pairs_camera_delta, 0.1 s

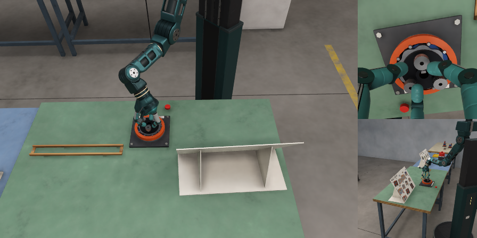R -126 13 1238, 3 63 77, -77 -48 43, 32, tips 0 -24 152, 21 12 153, -21 12 152. Base. Camera 1859, -4 -64 -77

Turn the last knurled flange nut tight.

position x=-6 y=+5 z=-4 rotation rx=-0.7 ry=-5.1 rz=-6.8 grip=+1 thumb thumb_x=+0 thumb_y=+0 thumb_z=+0 index index_x=+0 index_y=+0 index_z=+0 middle middle_x=+0 middle_y=+0 middle_z=+0 | base forward=+0 left=+0 turn_left=+0.0
